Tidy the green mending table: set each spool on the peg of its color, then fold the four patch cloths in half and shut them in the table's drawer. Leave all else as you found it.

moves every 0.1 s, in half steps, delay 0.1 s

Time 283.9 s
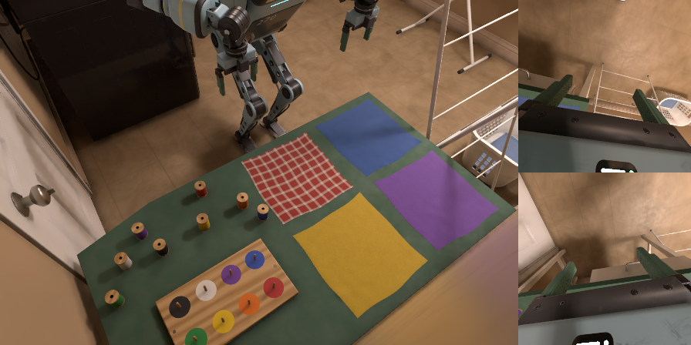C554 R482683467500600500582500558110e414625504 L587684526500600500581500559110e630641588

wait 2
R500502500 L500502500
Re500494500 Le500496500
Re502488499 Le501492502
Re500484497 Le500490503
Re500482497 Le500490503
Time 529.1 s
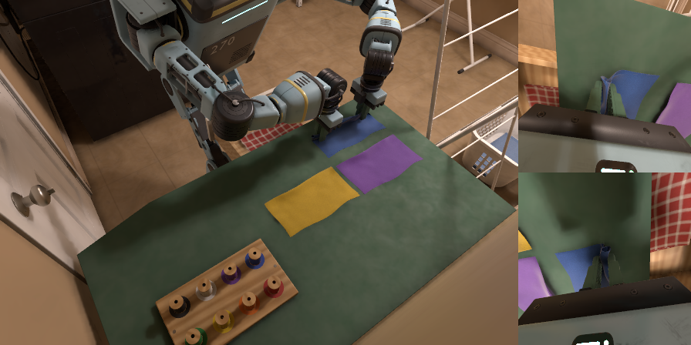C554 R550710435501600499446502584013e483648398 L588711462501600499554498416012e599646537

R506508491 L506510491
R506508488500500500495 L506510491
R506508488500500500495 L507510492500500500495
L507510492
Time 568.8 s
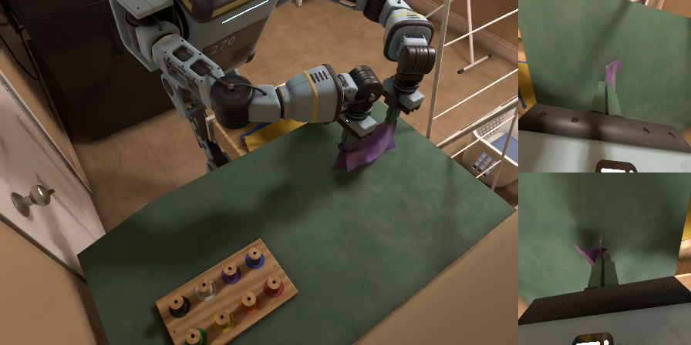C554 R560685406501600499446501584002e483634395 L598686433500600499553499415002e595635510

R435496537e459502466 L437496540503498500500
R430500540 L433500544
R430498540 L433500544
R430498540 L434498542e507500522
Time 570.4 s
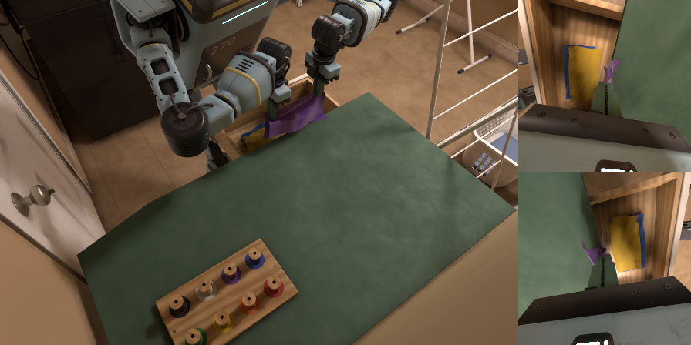C554 R509686437501600500446500584002e458640379 L546687463500600499554499416002e598642520

hold
R497502500 L501502502
hold
hold
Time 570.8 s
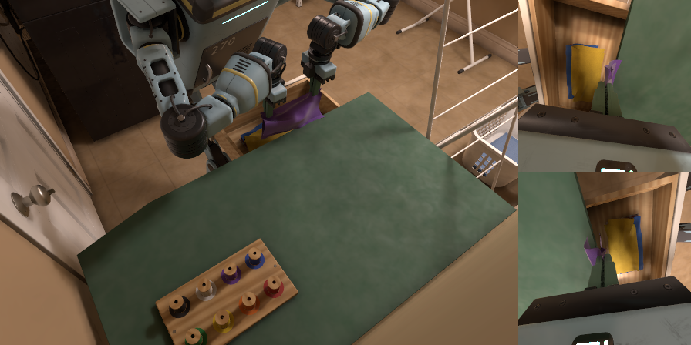C554 R507687438500600500446500584002e458641379 L544688464500600499554499416002e597642520

hold
hold
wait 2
R495504504 L499504508
R493508510 L495508514
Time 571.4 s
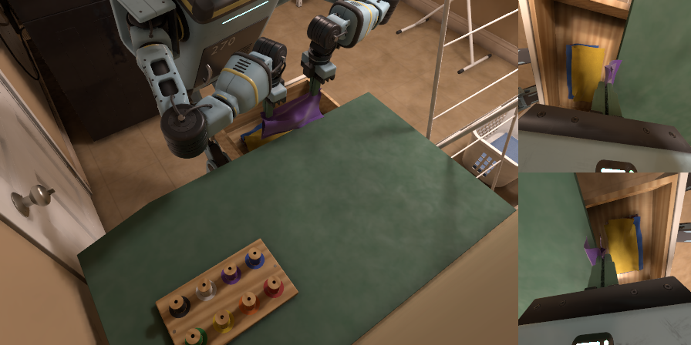C554 R507687439500600500446500584002e458641379 L544688465500600499554499416002e597642520

R488514517 L492514519
R486520521 L490520523
R489532516 L493532518
R495546506 L499546508
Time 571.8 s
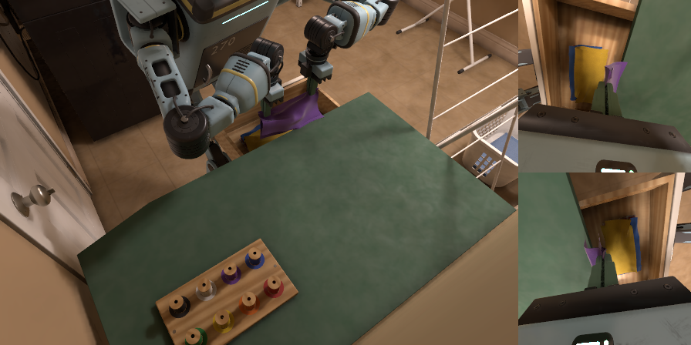C554 R505690442500600500446500584002e459643380 L542691468500600499554499416002e597644521

R497554500 L501554502e496520508
R499556496 L504556499
R502558493 L506556495
R504558492 L508558494
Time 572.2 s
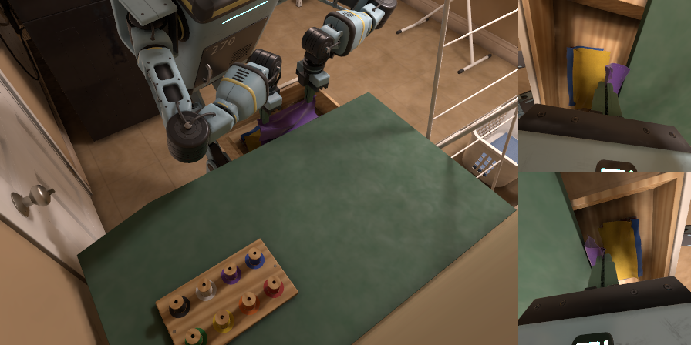C554 R504700442500600500446500584002e457649381 L542701469500600499554499416002e596649523

R502554493 L506554495
R499550498 L503550500
R495546504 L498546507
R493544510 L494544512
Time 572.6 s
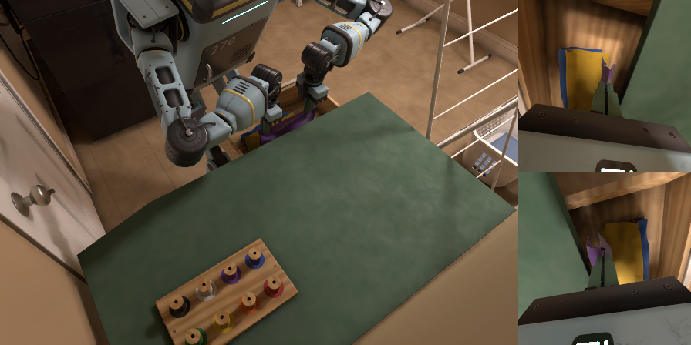C554 R505711441500600500446500584002e455655382 L542712468500600499554500416002e595654524

R491540514 L492542516
R488538517 L492538519
R484534522499500498500 L488534524499498498500
R482532526496500498500e506518511 L486532528498498497500
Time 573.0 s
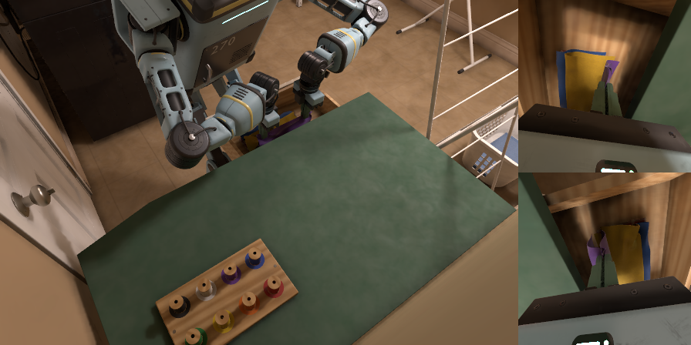C554 R503719444500600500446500584002e455660384 L540721470500600499553500416002e593659526

R482530526 L486530528498500497500
R482530526497500500500 L486530528498500497500
R479530529497500500500 L483530530498500497500
R477526530496500498500 L481526532
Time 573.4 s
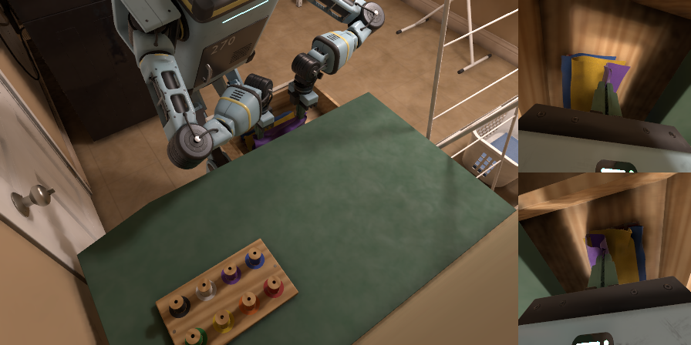C554 R500726450502600498446503584002e456664387 L537727476502600497554497416002e592663530

R477524530 L481524532498500497500
R479524529497498500500 L483524530496500498500
R484520522 L488520527
R488516517497500500500 L490516520499500498500
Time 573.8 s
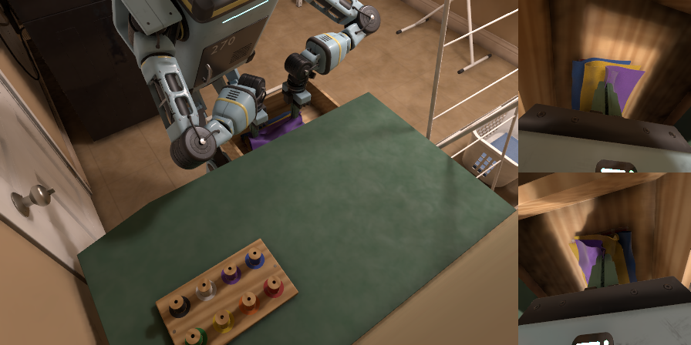C554 R495731456504600496446506584002e456670391 L533732482503600494554494416002e590667533

R492510509 Le499502498
L499504506
hold
hold
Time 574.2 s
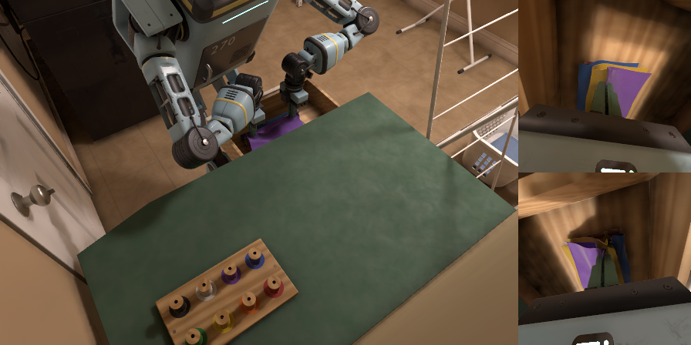C554 R494733458504600495446507584002e457672393 L531733484503600493554493416002e590668534

hold
R499502498498500501510 L502502503502500499510
hold
hold
hold
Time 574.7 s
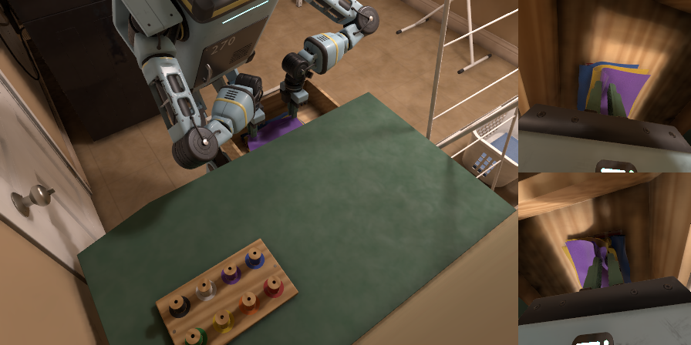C554 R493733458504600494446507584012e457672393 L531734485504600494554493416012e590668534

L499502498
hold
hold
hold
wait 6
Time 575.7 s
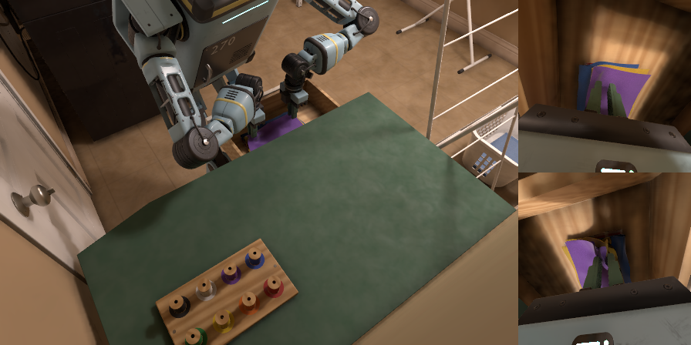C554 R494733458504600494446507584012e457672393 L531734485504600494554493416012e590668534

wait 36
R498500501500500500512 L500500500500500500512
L500500503
R498500504500500500518 L498500504500500500516
R496498508 L495498506
R494498509 L493498508
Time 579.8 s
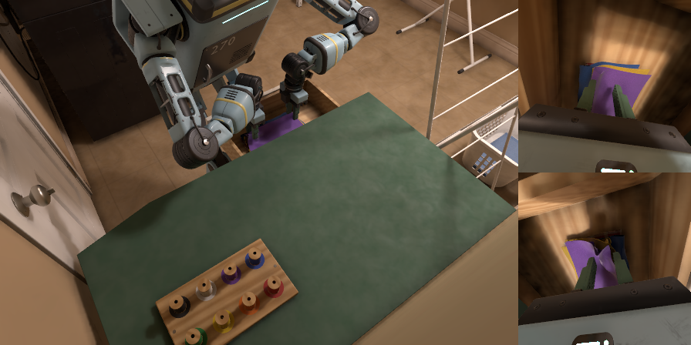C554 R493733459504600494446507584034e457672393 L531734485504600494554493416034e590668534

hold
R498500501
hold
hold
R500494500501498502500 L500494500501500502500
